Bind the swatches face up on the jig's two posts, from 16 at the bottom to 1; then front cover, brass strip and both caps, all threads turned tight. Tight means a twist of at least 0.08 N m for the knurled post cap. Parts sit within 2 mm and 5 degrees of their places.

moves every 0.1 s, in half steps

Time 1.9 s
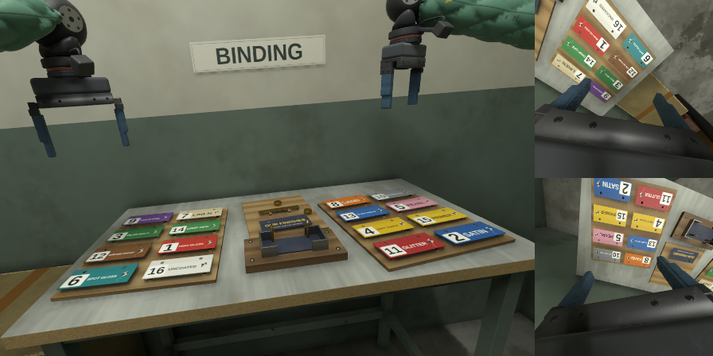C517 R577510407500600500419500441110e685499357 L410518371500600500419500441110e378482250

R500496496 L500498496
B500500494
B500500480
L502496499 B500500462
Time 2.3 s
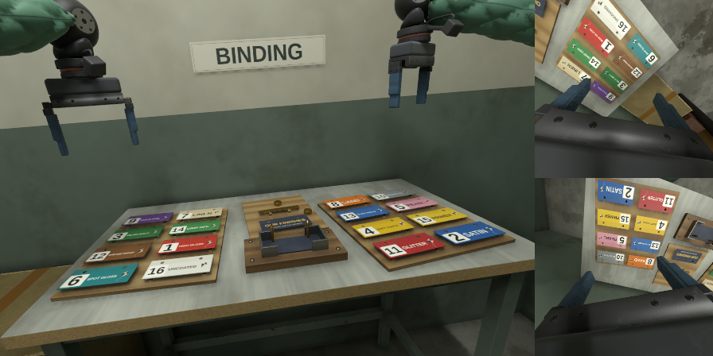C517 R584510405500600500417500444110e688499354 L416518376500600500417500444110e379482254

R504498499 B500500448
B500500442
B500500440
B500500450
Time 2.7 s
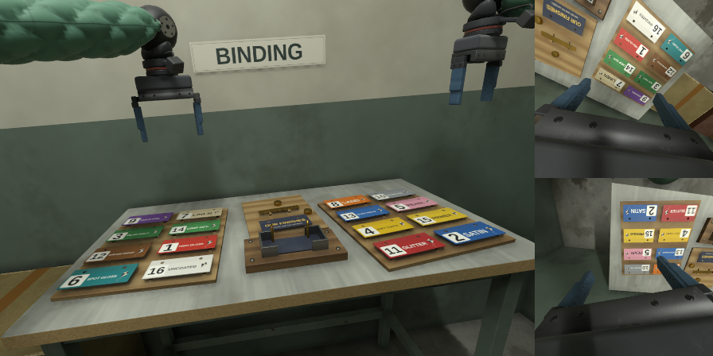C517 R616511398500600500409500459110e709499330 L446517397500600500409500459110e387482282

B500500464
B500500482
hold
L497498497
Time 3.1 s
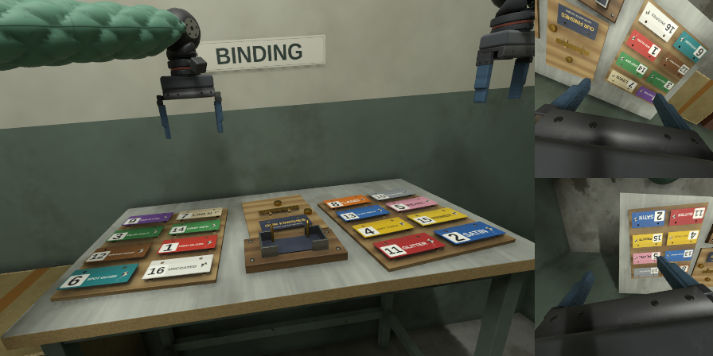C517 R624510394500600500407500463110e716498320 L453518401500600500407500463110e392482292

hold
hold
hold
hold
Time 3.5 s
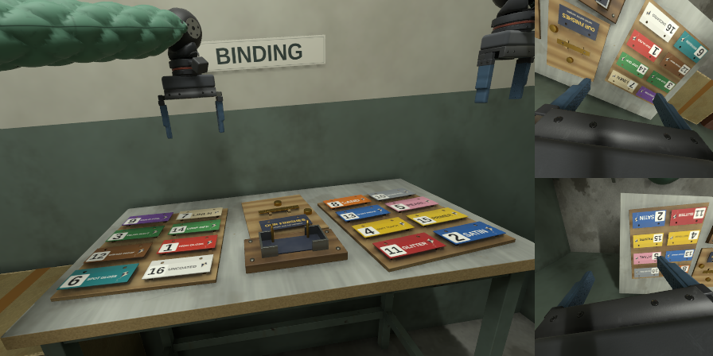C517 R624511394500600500407500463110e716499319 L454518402500600500407500463110e392482292

R497496497
hold
hold
hold
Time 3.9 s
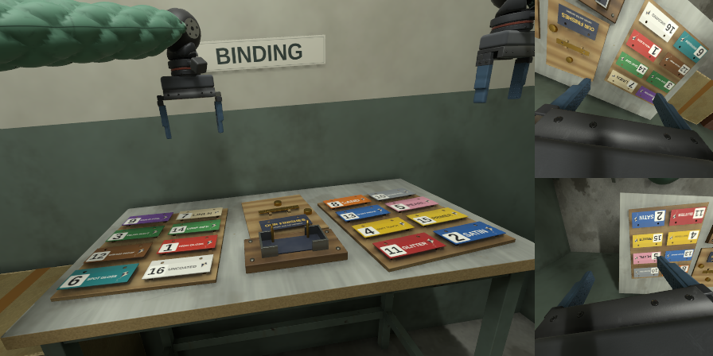C517 R624510394500600500407500463110e716499320 L454518401500600500407500463110e392482292

R492510497500514500460 L498508486500516500460
R485526495500532500500e494516517 L496522474500534500500
R474546493500546500500e493534526 L490538459500550500500
R467562494500554500500e493536526 L490548448500560500500
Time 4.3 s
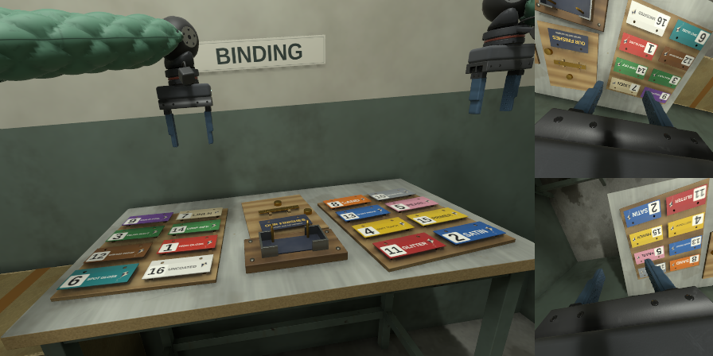C517 R620518394500600499401500487070e715503322 L452524395499600500401499490070e388486289

R463572493500558500500 L490558437500564500500
R461576494500562500500 L491568430500566500500e456552466
R458578493500562500500 L490570426499566498500e459546463
R458580493502562499500 L489570425499566498500
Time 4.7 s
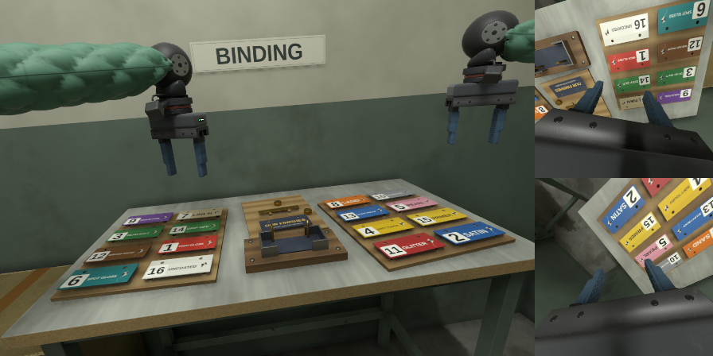C517 R612535393501600499405501532070e715506325 L451539381500600500407500538070e378495280

R458578493501560502500 L489568429500564500500
R459578495501560502500 L489570429500564500500
R461580494500560500500e482486525 L490572431500566500500
R463578493500558500500e480484525 L489572435500564500500
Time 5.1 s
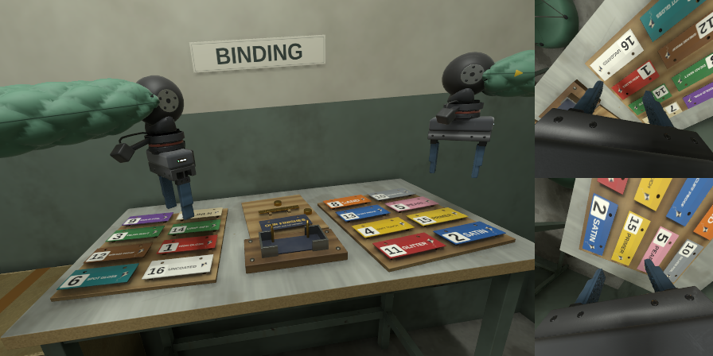C517 R603553392500600499428501570070e712506328 L448554367500600501436499577070e369506270

R467574494501560502500e478488526 L490570444498564501500
R474566495503560501500 L493560455498564501500
R481550497502558499500e486508523 L496546469499562498500e488530487
R488534498500552500500e489520522 L498532479499556498500e493524492
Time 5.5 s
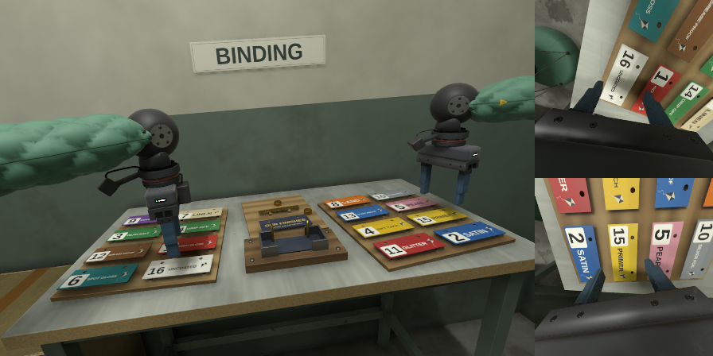C517 R598565392500600500459500591070e710506332 L447566359500600500471500596070e365513263

R494520496500536500500e491520516 L499518487500542500500e495514498
R497508497501520502500e494510511 L500508494500522500500
Re493502509 L498502494
R499496498500502500500 L499500496500502500500
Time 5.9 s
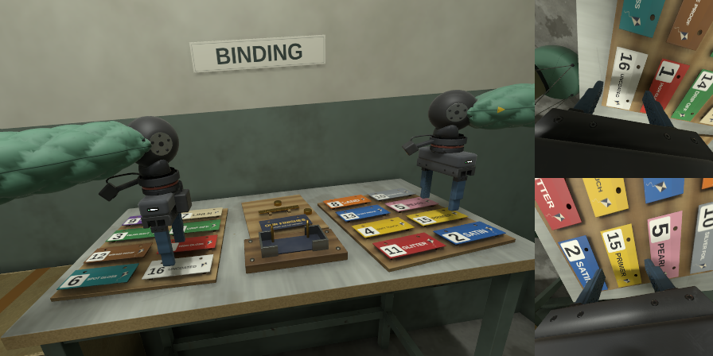C517 R598569392500600500477500597070e710510333 L447569357500600500491500600070e364515262

hold
hold
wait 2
R499496496 L499496496
R500494494 L499494496
